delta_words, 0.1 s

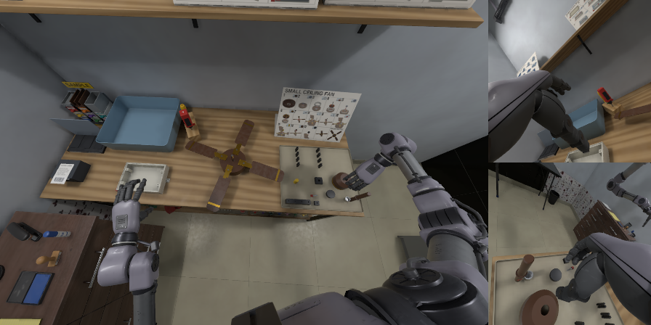R 533 739 226, 0 100 -1, -73 -1 -68, 56, tips 15 11 124, 24 82 125, 5 82 125, -14 83 121, -36 83 110. L -355 587 128, -10 71 70, 10 71 -70, 96, tips 15 12 123, 26 -105 124, 5 -106 125, -16 -106 122, -40 -102 103. Base. Head -18 66. Camera 914, 0 91 41, 100 0 0

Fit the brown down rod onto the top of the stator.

R left 2 away 1 tipaway 0t499500500i500500500m500500500r500500501l500500500 L left 1 up 1 away 1 tipaway 0t500500500i500500500m500500500 B488491487 E501500
